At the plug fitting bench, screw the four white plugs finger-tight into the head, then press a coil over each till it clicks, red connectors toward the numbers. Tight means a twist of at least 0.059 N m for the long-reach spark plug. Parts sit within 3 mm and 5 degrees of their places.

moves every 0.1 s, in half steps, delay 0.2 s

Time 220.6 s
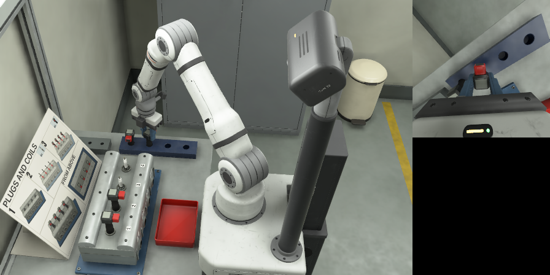C546 R452817561500600500583500444031e483681522

R492408476512516512500
R483398454521526521500
R476388437528536534500
R471386428526544542500
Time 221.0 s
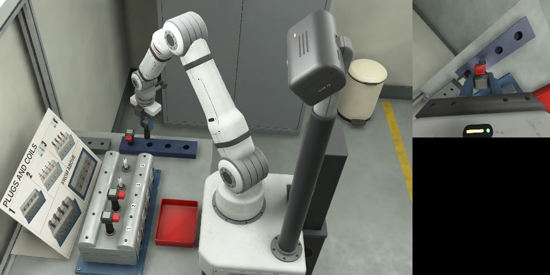C546 R451800558494600506578508438031e489670513

R470396412512550539500
R471410396494552530500
R469430382480552522500
R469448373471552513500
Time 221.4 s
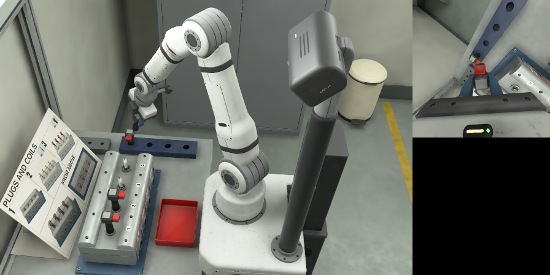C546 R445778542474594524550534420031e503654490

R472466363466550496500
R475480358461548480500
R477492361463542471500
R480500374470536467500
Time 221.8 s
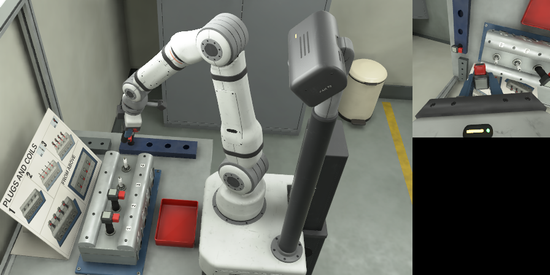C546 R440769517478596516516520403031e511648475

R486508402479526474500
R488514429490516484500
R495512462495508493500
R496506485
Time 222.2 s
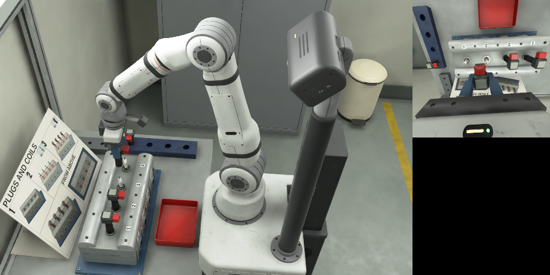C546 R436769494498600502495501400031e506649471

hold
hold
R500500500
hold
